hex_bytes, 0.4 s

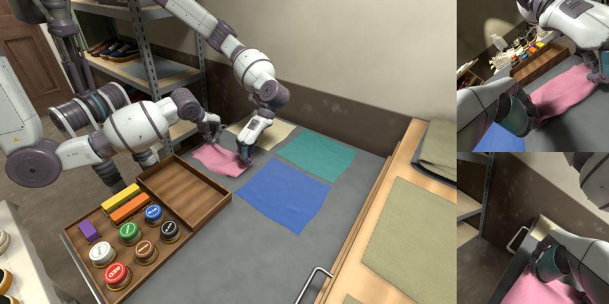R -91 566 758, -1 100 -1, 67 2 75, 0, tips 23 66 148, 30 81 153, 6 65 152. L 64 564 643, 1 100 -2, 66 0 75, 0, tips 22 -48 152, 31 -65 155, 6 -63 154. Base. Camera 606, -1 64 77, 100 2 0

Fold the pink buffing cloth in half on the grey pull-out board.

805895876800800800FFF800800800800800800800800800803892872800800800FFF800800800800800800800800800800800800
